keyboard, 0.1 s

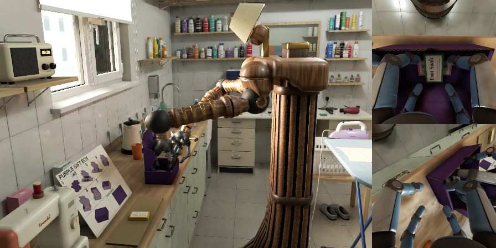R -93 686 1960, -37 75 -55, -89 -46 -3, 78, tips 0 -49 179, 49 0 179, 0 49 179, -49 0 179. L -154 690 1811, 0 100 0, 58 0 -81, 100, tips 0 60 179, 60 0 179, 1 -60 179, -60 0 178. Base. Camera 1631, -1 23 97, 100 3 0

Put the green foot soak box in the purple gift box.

R> x1 L> d10 r16 s2 z3
